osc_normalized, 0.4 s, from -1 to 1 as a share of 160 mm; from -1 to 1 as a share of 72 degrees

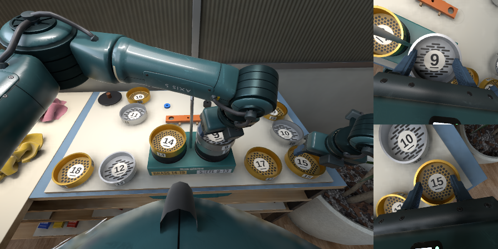R 357 -386 63, 35 -15 -92, -40 -91 0, 60. L 391 -94 154, 43 7 -90, 19 -98 1, 77. Base. Head -2 47. Camera 109 -3 481, 68 -2 -73, -3 -100 0

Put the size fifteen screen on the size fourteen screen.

[-0.003, -0.002, -0.119, 0.000, 0.000, 0.000, -0.47, 0.046, 0.003, -0.082, 0.000, 0.000, 0.000, -0.47, 0.000, 0.000, 0.000, 0.000, 0.000]
